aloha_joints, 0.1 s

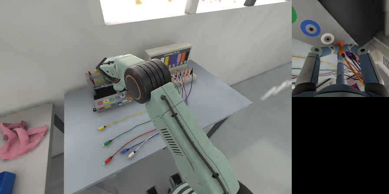R joints -13 43 64 -28 65 98, 622 49 70, 11 -38 -92, 27 -88 39, 10, tips 0 -12 144, 11 7 144, -12 7 145. Torso joints 233. Base. Camera 46 176 631, 62 -29 -73, -42 -91 0
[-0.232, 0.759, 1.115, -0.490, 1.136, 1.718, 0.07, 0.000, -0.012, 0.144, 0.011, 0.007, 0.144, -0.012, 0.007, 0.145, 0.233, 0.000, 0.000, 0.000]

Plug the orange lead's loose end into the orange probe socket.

[-0.213, 0.776, 1.104, -0.435, 1.120, 1.677, 0.00, 0.000, -0.001, 0.137, -0.005, -0.002, 0.134, 0.004, -0.004, 0.135, 0.233, 0.000, 0.000, 0.000]
